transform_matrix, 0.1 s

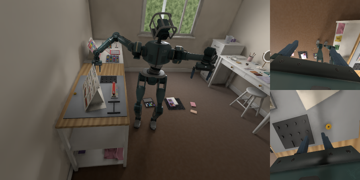R 89 -660 124, 15 4 -99, 24 -97 0, 42. L 478 327 400, 0 0 -100, 0 -100 0, 110. Base. Camera 1451 -95 906, -81 -6 -59, -13 99 7
right matrix: 0.960 0.238 0.147 0.089 0.235 -0.971 0.038 -0.660 0.152 -0.002 -0.988 0.124; gripper: 0.042
left matrix: 1.000 0.000 0.000 0.478 0.000 -1.000 -0.001 0.327 0.000 0.001 -1.000 0.400; gripper: 0.110
base: 0.000 0.000 0.000

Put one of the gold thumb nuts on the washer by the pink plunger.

right matrix: 0.959 0.238 0.155 0.099 0.235 -0.971 0.039 -0.705 0.160 -0.001 -0.987 0.117
left matrix: 1.000 0.000 0.000 0.478 0.000 -1.000 0.000 0.327 0.000 0.000 -1.000 0.400
